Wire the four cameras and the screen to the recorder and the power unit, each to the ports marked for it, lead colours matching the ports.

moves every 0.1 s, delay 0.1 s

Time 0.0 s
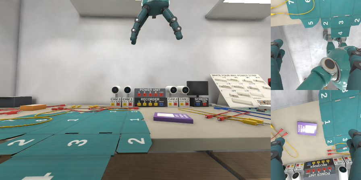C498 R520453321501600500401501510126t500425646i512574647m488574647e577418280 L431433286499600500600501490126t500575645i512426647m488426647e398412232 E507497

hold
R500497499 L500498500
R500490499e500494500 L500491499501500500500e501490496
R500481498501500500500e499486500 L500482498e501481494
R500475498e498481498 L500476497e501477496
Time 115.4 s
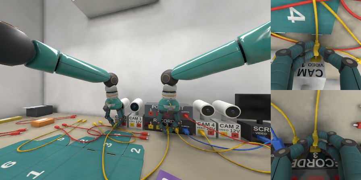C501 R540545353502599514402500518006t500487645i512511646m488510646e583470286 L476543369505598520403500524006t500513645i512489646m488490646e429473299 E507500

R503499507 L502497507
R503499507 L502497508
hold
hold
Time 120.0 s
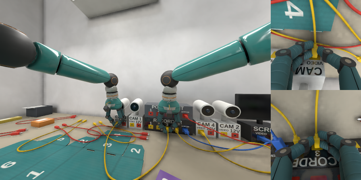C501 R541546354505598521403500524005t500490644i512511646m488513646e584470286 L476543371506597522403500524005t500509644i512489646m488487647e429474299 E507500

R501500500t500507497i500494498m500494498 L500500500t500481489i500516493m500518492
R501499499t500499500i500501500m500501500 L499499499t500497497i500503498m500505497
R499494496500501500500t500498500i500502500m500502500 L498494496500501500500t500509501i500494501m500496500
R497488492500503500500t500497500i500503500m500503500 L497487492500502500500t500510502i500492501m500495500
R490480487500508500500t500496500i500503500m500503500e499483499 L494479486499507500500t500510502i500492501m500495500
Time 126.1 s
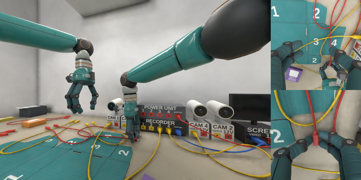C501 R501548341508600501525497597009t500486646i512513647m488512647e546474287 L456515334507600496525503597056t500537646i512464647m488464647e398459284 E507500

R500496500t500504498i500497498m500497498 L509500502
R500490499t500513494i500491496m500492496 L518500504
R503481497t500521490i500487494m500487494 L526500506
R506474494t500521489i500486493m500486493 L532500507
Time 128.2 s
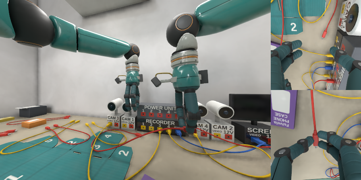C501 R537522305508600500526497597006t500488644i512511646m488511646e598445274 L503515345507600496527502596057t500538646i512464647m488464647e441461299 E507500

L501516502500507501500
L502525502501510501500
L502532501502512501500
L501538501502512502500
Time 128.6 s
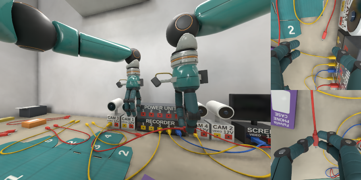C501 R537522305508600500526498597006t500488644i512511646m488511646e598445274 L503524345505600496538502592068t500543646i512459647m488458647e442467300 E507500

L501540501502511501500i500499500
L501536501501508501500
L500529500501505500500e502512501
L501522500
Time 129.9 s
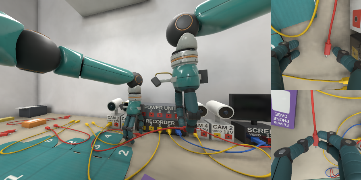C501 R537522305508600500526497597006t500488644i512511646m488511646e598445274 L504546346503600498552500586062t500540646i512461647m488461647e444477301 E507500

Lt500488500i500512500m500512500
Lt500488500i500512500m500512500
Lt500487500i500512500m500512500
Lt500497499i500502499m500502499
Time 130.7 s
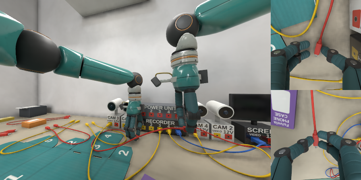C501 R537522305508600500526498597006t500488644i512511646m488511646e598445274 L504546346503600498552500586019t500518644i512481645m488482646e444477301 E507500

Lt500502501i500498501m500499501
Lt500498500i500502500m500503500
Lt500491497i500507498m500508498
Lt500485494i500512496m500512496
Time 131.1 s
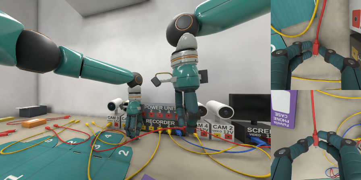C501 R537522305508600500526498597006t500488644i512511646m488511646e598445274 L504546346503600498552500586011t500513643i512485645m488486645e444477301 E507500

Lt500488495i500509497
Lt500493498i500506499m500506498
Lt500497499i500503500m500504499
Lt500499500i500501500m500502500
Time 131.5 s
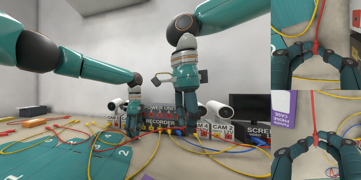C501 R537522305508600500526497597006t500488644i512511646m488511646e598445274 L504546346503600498552500586007t500511643i512486645m488487645e444477301 E507500

Lt500500501m500501500
L499502500499501500500t500501500i500499500m500501500
L499503500496501498500t500501500m500499500
L499503500495500497500t500501500i500498501
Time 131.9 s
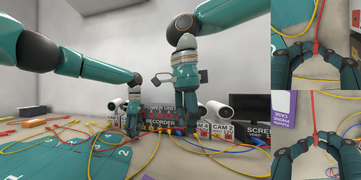C501 R537522305508600500526498597006t500488644i512511646m488511646e598445274 L503546346503600497553501585010t500513644i512486645m488487646e445478301 E507500

L500501500i500499501
hold
hold
L500501500500499500500t500496499i500503499m500503499
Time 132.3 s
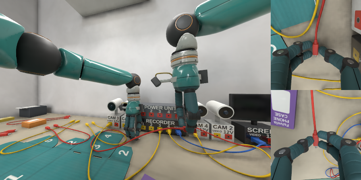C501 R537522305508600500526498597006t500488644i512511646m488511646e598445274 L503547346506600493552503585012t500514644i512485646m488486646e445479301 E507500

L500501500500498500500t500489496i500508497m500509497
Lt500482492i500514495m500514495
R501499500500499500500 L499501500i500514494m500514494
R505496499500494500500 Lt500483491m500515494
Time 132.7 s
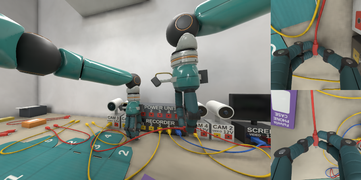C501 R537522305508600500525498597006t500488644i512511646m488511646e598445274 L503547346506600493551503586007t500511644i512487645m488487645e444479301 E507500

R510491499500489500500 L500500500
R515487498500483499500t500518491i500484493m500484493 L500496500t500483492
R518484498500479499500 L500490500500499500500
R520483498499478499500 L501480499500497500500
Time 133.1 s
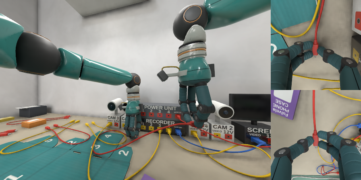C501 R543516304509600503501497600006t500488645i512511646m488511646e604444270 L503545346506600493550503586007t500511644i512487645m488488645e444478301 E507500

R520483497499478499500 L502472496500493500500
R520483497500478499500e515493484 L505461491500483500500e492476500
R520483497500477499500 L508454484500473500500e489470498
R520483497500477498500 L510454481500466499500e489471497
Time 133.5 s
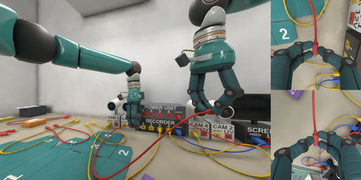C501 R552509303509600505467498594006t500488644i512511646m488511646e612441263 L505529341508600495527502596007t500511644i512487645m488488645e441468300 E507500

R520483498500478498500 L511458480500464499500e491473496
R520484498500478499500 L511463479500463500500e495475496
R519483497500477499500 L511466479501463500500e497475495
R520483497500477499500 L511467479501463499500e498475494
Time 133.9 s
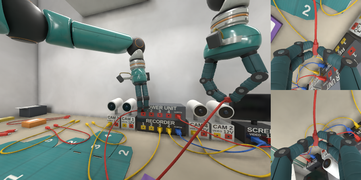C501 R561501302508599508437499577006t500488645i512511646m488511646e618440256 L511511332510599502472501596007t500511644i512487645m488488645e437456298 E507500

R520483498500478499500 L511468479500463499500e503475494
R520484498500478499500 L512470479500463500500
R520483498501477498500 L512471479501463500500
R520483498501477499500 L512471478502463500500
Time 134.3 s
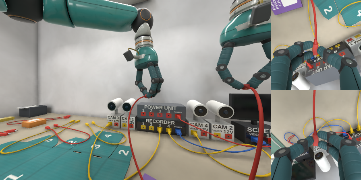C501 R570493302506599511414499551006t500488645i512511646m488511646e624441248 L516498323509599509425501567007t500511644i512487645m488488645e440445295 E507500

R519484497501478499500 L511473479501464500500e515474490
R516486498500482499500 L510478483500470500500
R512490499500487499500 L507484488500478501500
R506496500500493499500 L503493494500488501500
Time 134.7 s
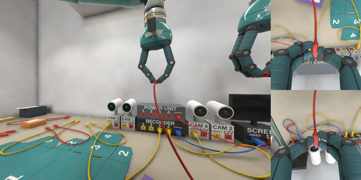C501 R577488301504599513403500526006t500488645i512511646m488511646e628441242 L520488316504599513404500527007t500511644i512487645m488488645e445436292 E507500

hold
R500499500
R500500500500500500500
hold
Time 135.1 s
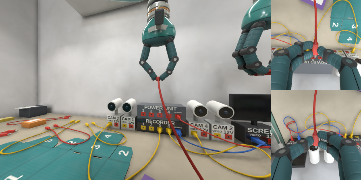C501 R577487301504599513403500524006t500488645i512511646m488511646e628441241 L520488315503599513403500524007t500511644i512487645m488488645e446436291 E507500

hold
hold
hold
hold
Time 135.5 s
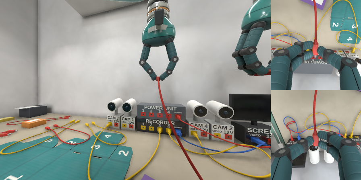C501 R577488301504599513403500524006t500488645i512511646m488511646e628441241 L520488315503599513403500524007t500511644i512487645m488488645e446436291 E507500

hold
hold
R499510506 L505506506
R498522513501500500500 L510513512501500499500
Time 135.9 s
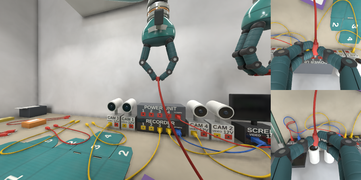C501 R577489302504599513403500524006t500488644i512511646m488511646e628442242 L521489316503599513403500524007t500511644i512487645m488488645e447436292 E507500

R498532519 L514520517
R497537523502499500500 L516523519502500500500
R497540524e495511517 L517525520502500500500
R497540524502500500500 L517526521502501499500
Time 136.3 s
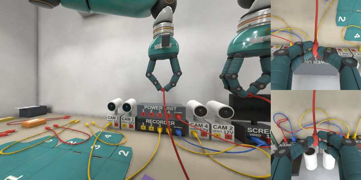C501 R576503310504599515403500523006t500488644i512511646m488511646e627446247 L527497323503599515403500524007t500511644i512487645m488488645e452441293 E507500

R497540524502500499500 L516526521e518516503
R497541524502500499500 L515526520502500499500e519515502
R498541523502500500500 L514526520e518516501
R499540523502499500500 L514527519
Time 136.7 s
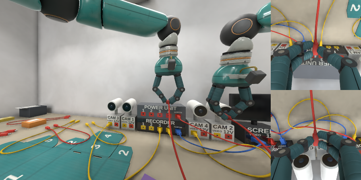C501 R574523322504598518403500523006t500488645i512511646m488511646e623454258 L534510334505598517403500525007t500511644i512487645m488488645e463450295 E507500

R499541523502499500500 L513529519501501500500
R499540522502500500500 L511529518502501500500
R500534518 L508525515
R501526514t500519490i500485493m500485493e492511510 L506520511501500499500
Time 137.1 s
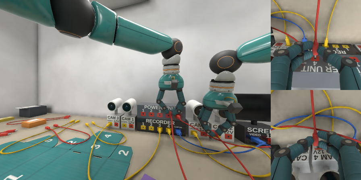C501 R574540331504598519403500523006t500488645i512511646m488511646e619463265 L539522342505598518403500526007t500511644i512487645m488488645e471460295 E507500

R501518509501500500500 L504514507
R501512505 L502509504
R501507502 L501506501
hold
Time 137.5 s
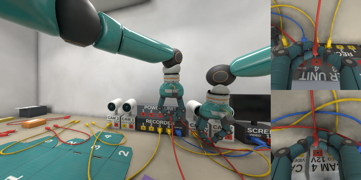C501 R574547334504598520403500523006t500488644i512511646m488511646e617466267 L540527344505598519403500526007t500511644i512487645m488488645e473464295 E507500

hold
R500500500
L499500501t500483491i500513495
R500500503 L499500503
R500500505 L500500505
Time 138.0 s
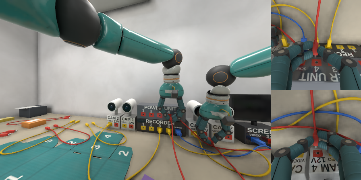C501 R574546334504598520403500523006t500488644i512511646m488511646e616466267 L540527345505598519403500526007t500511644i512487645m488488645e473464295 E507500

R500500505501500499500 L500500505
R500499505 L500500505
R500499505 L500500505
R500499505 L500500505
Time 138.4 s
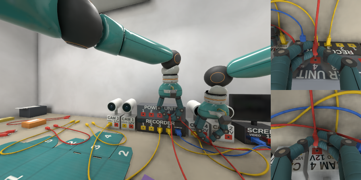C501 R574546337505598521403500523006t500488644i512511646m488511646e615466268 L540527347505598519403500526007t500511644i512487646m488487645e475465294 E507500

R500500506 L501500506
R501500506 L501500506
R502500505 L501500505
R501500505 L502500506
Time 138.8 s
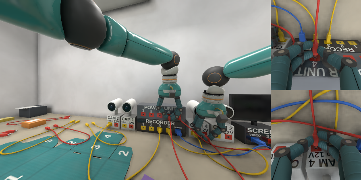C501 R575546339505598521403500523006t500488644i512511646m488511646e614467269 L540527349505598519403500526007t500511644i512487646m488487645e477466294 E507500

R502500507 L502500507
R502500508 L502500508
R502500508 L501501507
R501501502500500500500 L500501502500500500500
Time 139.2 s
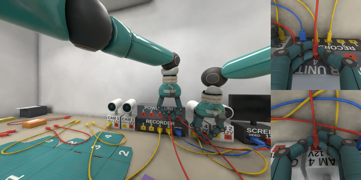C501 R575546340505598520403501523006t500488644i512511646m488511646e614467270 L541526351505598519403500526006t500511644i512487646m488488645e480467293 E507500

R500501501
L500501502
hold
hold
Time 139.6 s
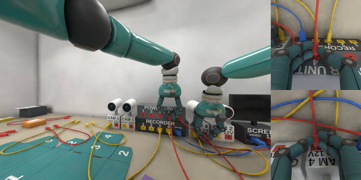C501 R575546340505598520403501523006t500488644i512511646m488511646e614467270 L541526350505598518403500526006t500511644i512487646m488488645e480467293 E507500

hold
R500501501 L500501501
hold
hold
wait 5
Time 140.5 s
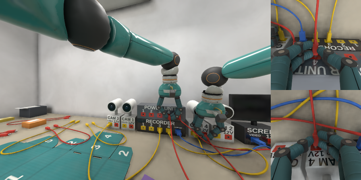C501 R575546339505598520403501523006t500488644i512511646m488511646e614467270 L541526350505598519403500526007t500511644i512487646m488488645e479467293 E507500

hold
R500500501t500510496i500492497m500492497 Lt500491496i500507498m500508497
R500500501501500500500t500499500i500499500m500499500 L500500502501499500500t500499500i500501500m500501500
Rt500499500i500501500m500501500 Lt500502500i500499500m500499500
R501501501501500500500t500498500i500503500m500503500 L499501502502500500500t500503500i500497500m500497500
R501501500502500500500t500497500i500504500m500504500 L499502500503499500500
R501502498503500500500 L498503498503498499500
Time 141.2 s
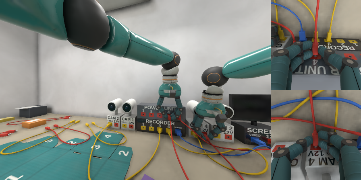C501 R575546340505597522403500523011t500485645i512513646m488513646e615467269 L541527350505598521403500525012t500513644i512484646m488485646e477466294 E507500

R501502497503501500500 L498503497503499499500
R501502497503501500500i500502500m500502500 L499503496504499499500
L499501497
R500501499m500502500
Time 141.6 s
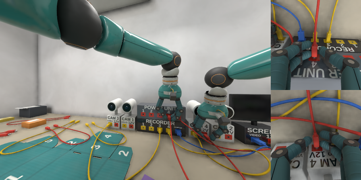C501 R575547338505596526403499524016t500483645i512516647m488516646e616467267 L540528349506596526403500523014t500514644i512483646m488484646e472464295 E507500

Ri500501500 Li500501500
hold
R500500500t500503500i500496500m500497500 Lt500499502i500503501m500498501
R501500499499498499500i500495500m500496500 L501500499t500498502i500504501
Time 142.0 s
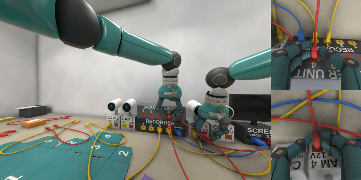C501 R575547338505596526403499524016t500483645i512517647m488516646e616467267 L540528349506596526403500523014t500514644i512484646m488483646e472464295 E507500

R502500498499496499500t500504500 L501500499499500500500t500497501i500504500
R501499499499496499500t500504500i500495500m500501500 Lt500495500i500499500
R500499500499499499500i500495500m500501500 Lt500494500
R499499501498503500500t500499500i500498500 L500499500498500501500t500491496i500509497m500507498
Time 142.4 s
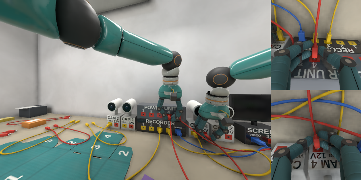C501 R576547338506597525402501519010t500487645i512512647m488515647e616467267 L540527348506597525403500523011t500511646i512484647m488482647e473464295 E507500

R499498501497505501500t500510496i500492496m500491497 L500498501496501501500t500482490i500518493m500515494
R500498503t500521489i500484492m500482493 L501498502t500475483i500526488m500522490
R501499505t500529482i500478488m500476489 L502499504i500524489m500519491
R502500508t500528483 L502499508t500474483i500525488m500520491
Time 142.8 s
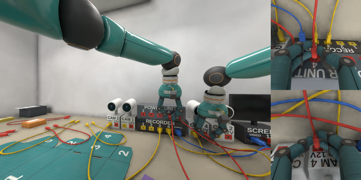C501 R575546338506597522403501523006t500488644i512510646m488513646e615467269 L540527349505598521403500524005t500508644i512486647m488486645e476466294 E507500

R504500511i500478489 L502499512t500473483i500526488m500521490
R505500514501501500500 L503499514t500474483
R505500515 L503499515
Rm500477489 L502500515
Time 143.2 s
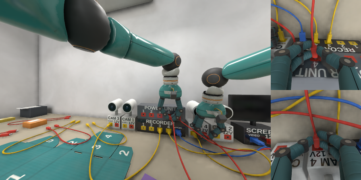C500 R576547341506598521403501524005t500489644i512511646m488513646e614468271 L541527350505598520403500524005t500508644i512486647m488487645e480468294 E507500

hold
R503499507 L501499512
R502499504 L500499508
R502499502 L499499506
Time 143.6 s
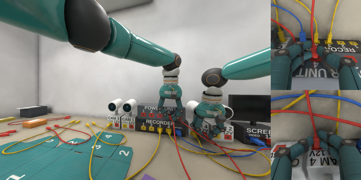C501 R576547340506598521403501524005t500489644i512511646m488513646e614468270 L541527349505598520403500524005t500508644i512486647m488487645e478467294 E507500

R501499500 L499499504
hold
hold
L500500503t500474484i500525488m500520491
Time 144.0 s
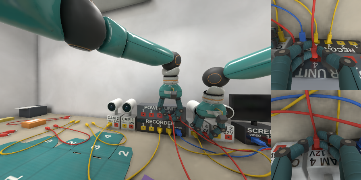C501 R575546340506597522403500524005t500489644i512511646m488513646e615468269 L541527349505598521403500524005t500508644i512486647m488487645e476466294 E507500

L500500501501500500500t500481490i500519492m500514494
L500500500t500497497i500506497m500504498
Lt500509501i500497500m500497501
L500501500501500500500t500511501i500495500m500495501
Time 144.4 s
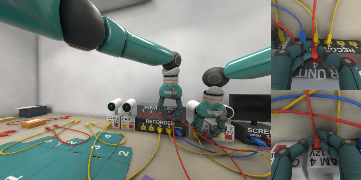C501 R575546340506597522403500524005t500489644i512511646m488513646e615468269 L541527348505597522403500524008t500511644i512486646m488486646e476466294 E507500

L499501500502500499500t500510501i500495500
L498501500502499499500t500505501
L499501499502499499500i500499500
L500501499502500500500t500499500
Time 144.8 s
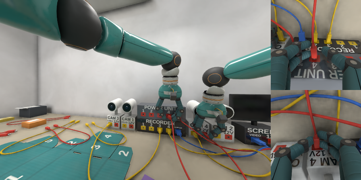C501 R575546340506597522403500524005t500489644i512511646m488513646e615468269 L540528348506597525403500524021t500520645i512482646m488483646e473465295 E507500

hold
L500500500
hold
L500500500500499500500t500496500i500504500m500503500
L502500501500494500500i500505500m500504500
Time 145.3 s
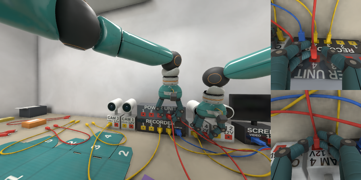C501 R575546340506597522403500524005t500489644i512511646m488513646e615468269 L540528348506597525403500524020t500519645i512482647m488482646e473465295 E507500

L503499501499490500500t500496500i500505500m500504500
L503499500499492500500t500496500i500505500m500505500
L501500501500498500500t500496500i500499500m500499500
L498499503499505500500t500496500
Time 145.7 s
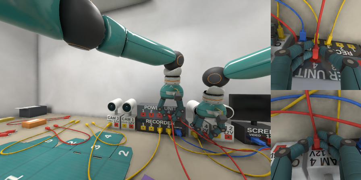C501 R575546340506597522403500524005t500489644i512511646m488513646e615468269 L541527348504597525401500514010t500514645i512488646m488486647e476466294 E507500

L497498504497510501500t500494497i500505498m500506498
L498498504498508501500t500481490i500518493m500518493
L500499505t500477486i500524490m500523490
L502500508t500474484i500524488m500523489
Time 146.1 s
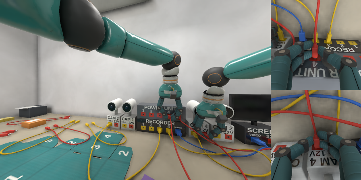C501 R575546340506597522403500524005t500489644i512511646m488513646e615468269 L541527349505598521403500524006t500511644i512488646m488488646e476467294 E507500

L502500512t500471482i500526487m500524488
L502499514t500469479i500529485m500526486
L502499514m500527486
L502500514
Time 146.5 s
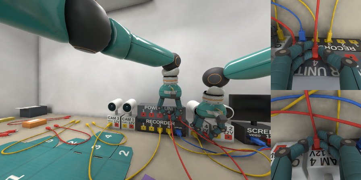C501 R576546340506597522403501524005t500489644i512511646m488513646e615468270 L541527351505598520403500525005t500510644i512488646m488488646e481468293 E507500

L502499513
L501499509
L499499505e491493504
L499499502e491492503
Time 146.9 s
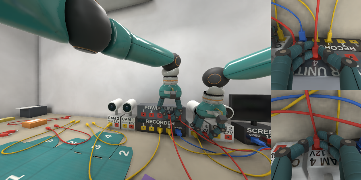C501 R576546340506597522403500524005t500489644i512511646m488513646e615468269 L541527350505598521403500525005t500510644i512488646m488488646e479467293 E507500

L499499500
hold
hold
R501500500t500520489i500482492m500482492 L499499500t500476485i500522489m500521489
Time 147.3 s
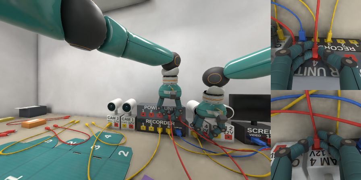C501 R575546339506597522403500524005t500489644i512511646m488513646e615468269 L541527350505597522403500524005t500510644i512488646m488488646e477466294 E507500

R500499499t500507497i500494498m500494498 L499498499t500491496i500508497m500508497
R498494496500499500500t500499500i500501500m500501500 L497494497500499500500t500501500i500499500m500499500
R494489492t500498500i500502500m500502500 L492489495500498500500t500502500i500498500m500498500
R483483488500496500500t500497500i500503500m500503500 L483484492499496500500t500503500i500497500m500498499
